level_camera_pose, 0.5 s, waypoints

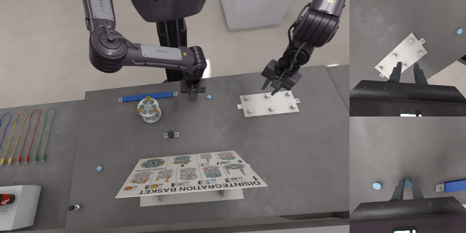R 24 769 435, 0 100 0, -100 0 2, 20. L 328 634 377, 0 100 0, -74 0 67, 30. Base. Camera 790, -8 92 39, 100 9 0
R506692359500600500400500502020 L582658344500600500426500567030 B500500500

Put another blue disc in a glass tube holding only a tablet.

R490673354500600500400500504018 L582659344
